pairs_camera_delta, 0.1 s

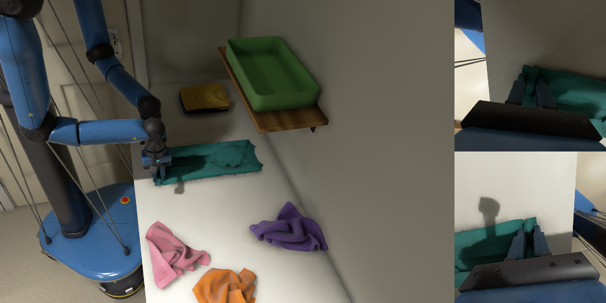R -248 91 1232, -7 72 70, -96 13 -23, 19. L -279 7 1316, -7 72 69, 97 -12 22, 26. Base. Camera 1759, 7 -71 -70

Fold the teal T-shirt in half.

R: position x=+3 y=+2 z=+2 rotation rx=+0.1 ry=+0.0 rz=+0.0 grip=-7 | L: position x=+4 y=+1 z=+4 rotation rx=+0.5 ry=+0.0 rz=+0.0 grip=-10 | base forward=+0 left=+0 turn_left=+0.0
